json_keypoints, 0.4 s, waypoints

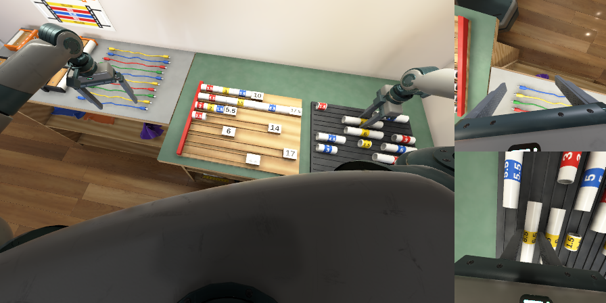R 405 -715 835, 0 0 -100, -92 39 0, 42. L 648 328 948, 0 0 -100, 0 100 0, 128. Base. Head -12 68. Camera 111 -14 1533, 37 -8 -93, -21 -98 0
{"right": {"points": [405.4, -715.3, 954.8, 433.6, -727.4, 834.7, 376.7, -703.4, 834.8]}, "left": {"points": [648.6, 327.8, 1067.5, 648.3, 401.9, 947.6, 648.4, 253.9, 947.5]}, "base": [0.0, 0.0, 0.000], "head": [-0.210, 1.179]}

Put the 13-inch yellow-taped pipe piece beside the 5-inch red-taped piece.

{"right": {"points": [405.7, -715.3, 960.3, 424.7, -723.2, 840.2, 386.3, -706.9, 840.3]}, "left": {"points": [648.5, 328.8, 1067.3, 648.3, 402.7, 947.2, 648.4, 254.7, 947.3]}, "head": [-0.207, 1.179]}
